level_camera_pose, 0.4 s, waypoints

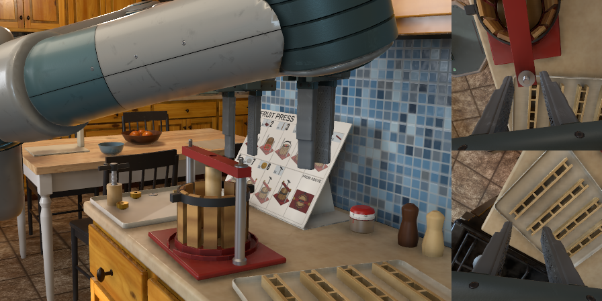R 136 156 794, 0 100 0, 58 0 81, 44. L 33 190 1045, 0 100 0, 89 0 46, 40. Base. Camera 443, 0 18 98, 100 -1 0
R534539449500600500558500581044 L508547511500600500589500546040 B500500500

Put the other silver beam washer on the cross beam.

L497537535500600500589500546040
